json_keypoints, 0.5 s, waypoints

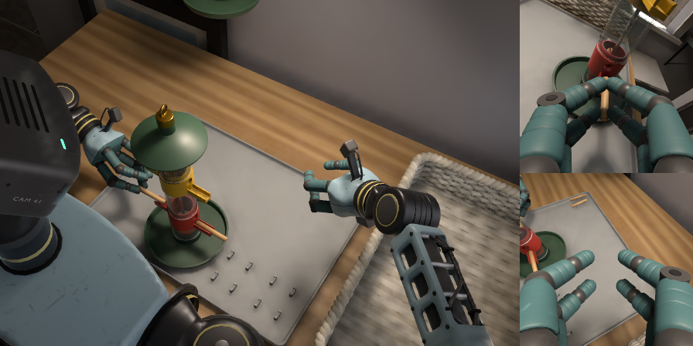R 463 -169 218, 36 70 -61, 89 -46 -1, 23, tips 18 -20 131, 19 20 131, -19 19 131, -19 -20 131. L 341 161 106, -9 -93 -35, -90 -7 42, 0, tips 19 7 130, 19 -7 130, -19 -13 132, -19 8 132. Base. Camera -49 -355 970, 50 31 -81, 54 -84 1
{"right": {"points": [419.6, -253.0, 291.5, 443.5, -158.8, 218.0, 481.6, -178.6, 217.5], "thumb": [18.4, -19.6, 131.1], "index": [18.6, 19.5, 131.1], "middle": [-18.6, 18.9, 131.2], "ring": [-18.6, -19.6, 131.1]}, "left": {"points": [351.6, 272.9, 147.6, 331.9, 160.0, 110.4, 350.0, 161.5, 101.9], "thumb": [18.6, 6.8, 130.2], "index": [18.6, -6.6, 130.3], "middle": [-18.6, -12.9, 132.0], "ring": [-18.6, 8.2, 131.5]}, "base": [0.0, 0.0, 0.000]}

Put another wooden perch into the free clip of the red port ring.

{"right": {"points": [419.6, -253.2, 291.3, 443.5, -158.8, 217.9, 481.7, -178.6, 217.5], "index": [18.6, 20.0, 131.1], "middle": [-18.6, 19.3, 131.3], "ring": [-18.6, -19.7, 131.1]}, "left": {"points": [351.6, 257.2, 137.5, 333.1, 144.5, 99.5, 351.1, 146.1, 91.0], "thumb": [18.6, 5.8, 130.2], "index": [18.6, -3.4, 129.2], "middle": [-18.6, -4.7, 129.6], "ring": [-18.6, 1.8, 129.0]}, "base": [0.1, 0.0, 0.000]}
